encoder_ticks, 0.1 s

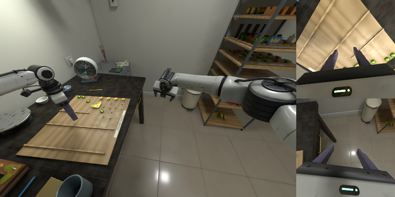R joints 92 4 -108 58 -108 59 79, 688 -22 86, 52 0 -85, -22 -97 -14, 96. L joints 89 71 -94 82 91 -85 -27, 465 494 82, 0 0 -100, 60 80 0, 65. Torso joints 298. Base. Camera 154 12 526, 75 10 -65, 14 -99 0
3092,2093,820,2713,820,2717,2948,96,3061,2859,974,2976,3079,1083,1744,65,298,0,0,2048

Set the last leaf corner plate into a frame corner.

3094,2095,819,2719,818,2719,2952,96,3062,2863,974,2982,3078,1083,1746,65,298,48,-2,2015
